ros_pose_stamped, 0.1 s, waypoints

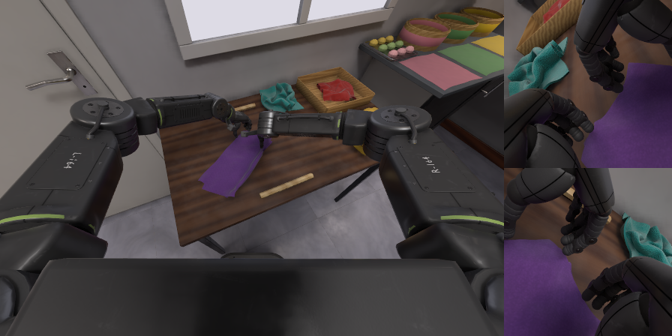R 596 -38 798, -1 -1 -100, 100 0 -1, 52, tips 13 7 104, 18 71 106, 3 72 105, -11 72 102, -23 73 92. L 638 43 802, 0 0 -100, -65 76 0, 52, tips 12 -7 105, 18 -72 105, 3 -72 105, -10 -72 102, -23 -74 91. Base. Head 0 58. Camera 124 0 1335, 53 0 -85, 0 -100 0
right_pose: {position: {x: 0.5958, y: -0.0381, z: 0.7978}, orientation: {x: -0.706, y: -0.708, z: 0.004, w: 0.001}}
right_gripper: {position: 0.0518}
right_thumb: {thumb_x: 0.0130, thumb_y: 0.0072, thumb_z: 0.1044}
right_index: {index_x: 0.0180, index_y: 0.0714, index_z: 0.1055}
right_middle: {middle_x: 0.0030, middle_y: 0.0717, middle_z: 0.1055}
right_ring: {ring_x: -0.0109, ring_y: 0.0718, ring_z: 0.1022}
right_little: {little_x: -0.0234, little_y: 0.0734, little_z: 0.0917}
left_pose: {position: {x: 0.6376, y: 0.0428, z: 0.8018}, orientation: {x: 0.346, y: -0.938, z: -0.002, w: 0.001}}
left_gripper: {position: 0.0519}
left_thumb: {thumb_x: 0.0125, thumb_y: -0.0072, thumb_z: 0.1045}
left_index: {index_x: 0.0180, index_y: -0.0716, index_z: 0.1049}
left_middle: {middle_x: 0.0030, middle_y: -0.0718, middle_z: 0.1051}
left_ring: {ring_x: -0.0104, ring_y: -0.0718, ring_z: 0.1020}
left_little: {little_x: -0.0230, little_y: -0.0739, little_z: 0.0914}
base: {forward: 0.0000, left: 0.0000, turn_left: 0.000}
head: {pan: 0.002, tilt: 1.011}

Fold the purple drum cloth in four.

right_pose: {position: {x: 0.5959, y: -0.0380, z: 0.7820}, orientation: {x: -0.702, y: -0.712, z: 0.001, w: -0.002}}
right_gripper: {position: 0.0524}
right_thumb: {thumb_x: 0.0130, thumb_y: 0.0066, thumb_z: 0.1052}
right_index: {index_x: 0.0180, index_y: 0.0715, index_z: 0.1055}
right_middle: {middle_x: 0.0031, middle_y: 0.0719, middle_z: 0.1055}
right_ring: {ring_x: -0.0109, ring_y: 0.0720, ring_z: 0.1022}
left_pose: {position: {x: 0.6372, y: 0.0419, z: 0.7818}, orientation: {x: 0.346, y: -0.938, z: -0.002, w: 0.000}}
left_gripper: {position: 0.0522}
left_thumb: {thumb_x: 0.0125, thumb_y: -0.0070, thumb_z: 0.1045}
left_index: {index_x: 0.0180, index_y: -0.0718, index_z: 0.1049}
left_middle: {middle_x: 0.0031, middle_y: -0.0720, middle_z: 0.1051}
left_ring: {ring_x: -0.0103, ring_y: -0.0720, ring_z: 0.1020}
left_little: {little_x: -0.0229, little_y: -0.0729, little_z: 0.0915}
base: {forward: 0.0001, left: 0.0003, turn_left: -0.001}
head: {pan: 0.003, tilt: 1.010}
